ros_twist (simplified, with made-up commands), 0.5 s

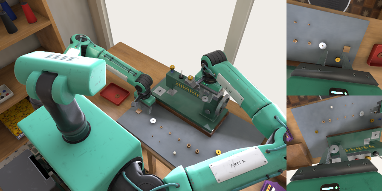R 579 -123 299, 0 0 -100, -1 100 0, 31. L 469 151 89, -1 1 -100, -1 100 1, 44. Base. Camera -33 -382 1068, 44 47 -76, 68 -73 -6

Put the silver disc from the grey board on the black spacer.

right_twist: {linear: {x: 0.000, y: -0.002, z: 0.000}, angular: {x: 0.00, y: 0.00, z: 0.00}}
right_gripper: {position: 0.000}
left_twist: {linear: {x: -0.003, y: -0.088, z: -0.049}, angular: {x: 0.00, y: 0.00, z: 0.00}}
left_gripper: {position: 0.044}
cmd_vel: {linear: {x: 0.000, y: 0.000}, angular: {z: 0.000}}
